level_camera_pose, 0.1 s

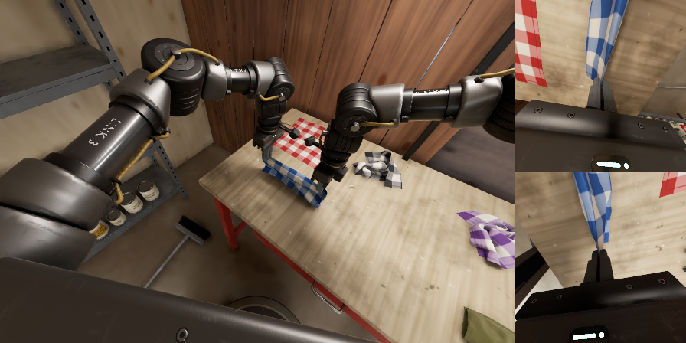R 202 509 357, 0 100 0, 65 0 76, 2. L 38 508 496, 0 100 1, -64 1 -76, 2. Base. Camera 1446, 0 77 64, 100 0 0
R550627339500600500565500576002 L509627374500600501436501424002 B500500500

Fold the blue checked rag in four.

R548630336502600502565497576000 L507630371502600502436503424000
